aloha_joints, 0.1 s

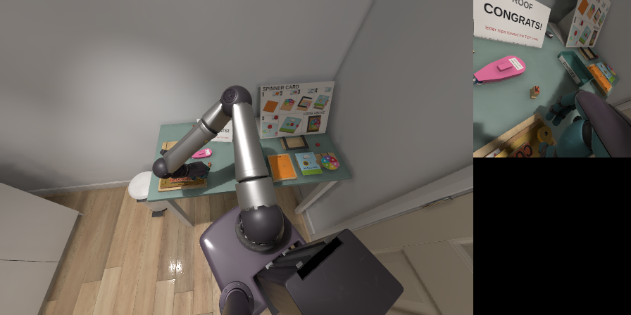R joints 21 69 61 112 95 -93 -9, 427 65 58, 0 0 -100, 6 -100 0, 34, tips 15 22 124, 24 72 125, 6 71 125, -10 40 66, -22 39 59. Torso joints 716. Base. Head -32 56. Camera 3 116 790, 47 -30 -83, -53 -85 0
[0.358, 1.201, 1.072, 1.959, 1.654, -1.621, -0.155, 0.35, 0.015, 0.022, 0.124, 0.024, 0.072, 0.125, 0.006, 0.071, 0.125, -0.010, 0.040, 0.066, -0.022, 0.039, 0.059, 0.716, 0.000, 0.000, 0.000, -0.563, 0.976]

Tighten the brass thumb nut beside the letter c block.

[0.431, 1.121, 1.038, 2.191, 1.291, -1.439, -0.524, 0.36, 0.014, 0.022, 0.124, 0.024, 0.072, 0.125, 0.006, 0.072, 0.125, -0.010, 0.040, 0.066, -0.022, 0.039, 0.059, 0.717, 0.000, 0.000, 0.000, -0.562, 0.976]
